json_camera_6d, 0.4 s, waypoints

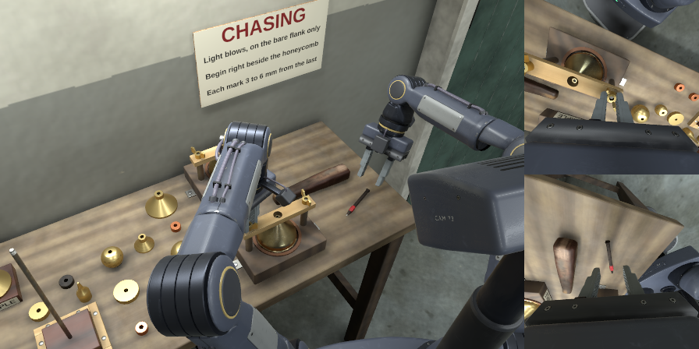R 268 4 1109, -27 86 43, 78 46 -43, 40. L -28 100 932, -2 69 72, -68 52 -52, 15. Base. Camera 869, 1 -70 -72
{"right": {"position": [0.268, 0.004, 1.109], "rotation": [0.572, -0.219, 0.791, 0.776, 0.457, -0.434], "gripper": 0.040}, "left": {"position": [-0.028, 0.100, 0.932], "rotation": [0.734, 0.499, -0.461, -0.679, 0.521, -0.517], "gripper": 0.015}, "base": [0.000, 0.000, 0.000]}

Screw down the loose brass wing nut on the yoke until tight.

{"right": {"position": [0.268, 0.004, 1.109], "rotation": [0.572, -0.219, 0.791, 0.776, 0.457, -0.434], "gripper": 0.040}, "left": {"position": [-0.028, 0.100, 0.931], "rotation": [0.115, 0.717, -0.687, -0.993, 0.069, -0.094], "gripper": 0.000}, "base": [0.000, 0.000, 0.000]}
